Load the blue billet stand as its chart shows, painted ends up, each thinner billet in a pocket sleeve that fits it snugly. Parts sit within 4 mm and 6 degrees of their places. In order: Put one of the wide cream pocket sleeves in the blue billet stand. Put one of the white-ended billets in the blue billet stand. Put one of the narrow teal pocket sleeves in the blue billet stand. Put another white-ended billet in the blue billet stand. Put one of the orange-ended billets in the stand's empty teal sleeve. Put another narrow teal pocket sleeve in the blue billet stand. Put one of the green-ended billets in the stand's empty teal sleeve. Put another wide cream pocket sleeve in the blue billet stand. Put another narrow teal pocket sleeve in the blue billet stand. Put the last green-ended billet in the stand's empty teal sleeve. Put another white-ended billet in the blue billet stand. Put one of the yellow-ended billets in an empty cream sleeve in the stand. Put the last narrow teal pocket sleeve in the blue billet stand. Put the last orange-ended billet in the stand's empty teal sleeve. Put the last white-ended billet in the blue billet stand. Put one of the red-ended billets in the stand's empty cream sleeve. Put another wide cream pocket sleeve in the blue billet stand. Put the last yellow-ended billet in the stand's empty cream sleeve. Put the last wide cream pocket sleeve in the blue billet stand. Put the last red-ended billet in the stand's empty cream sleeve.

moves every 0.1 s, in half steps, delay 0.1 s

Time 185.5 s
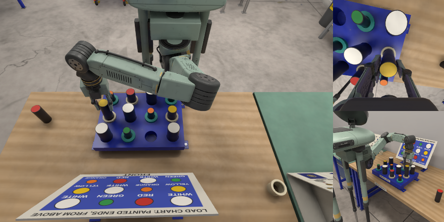C557 R441653354500600499402500480039e529606336

R501518501
R501526501
R500530500
R500532500e501510496
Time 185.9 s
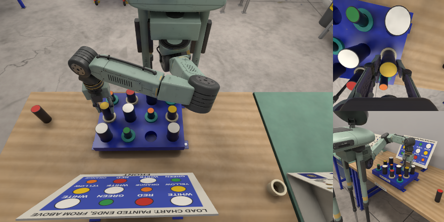C557 R441659354500600499402500479039e529609335

R499520501e501504499
R501510501e500502500
hold
hold
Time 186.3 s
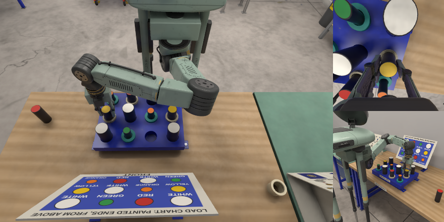C557 R441664354500600500402500480039e529610334

R500500500500500500536
R500498500
hold
R500492500
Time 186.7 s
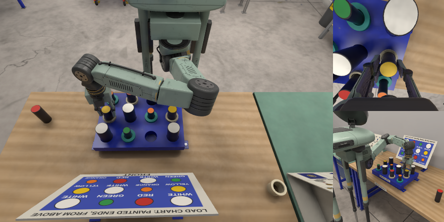C557 R441664354500600500402500480049e529610334

R500472500
R503448500
R509424497
R517410495e511464520
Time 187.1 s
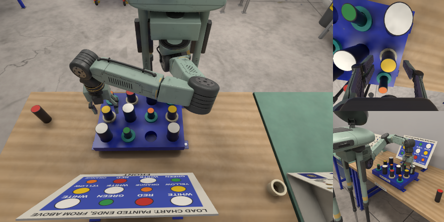C557 R441656354500600500402500480075e529606336

R536416485e532472522
R560434475500502500500e551488521
R583462467
R597480462501502499500
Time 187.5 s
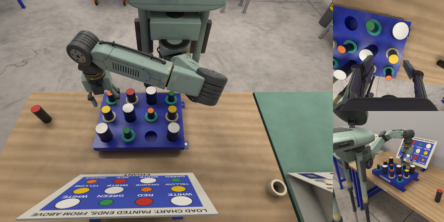C557 R450640350499600499402499480075e540604340

R602500459
R605512456500504497500e593540530
R604520458e595520550
R604522458e594514559
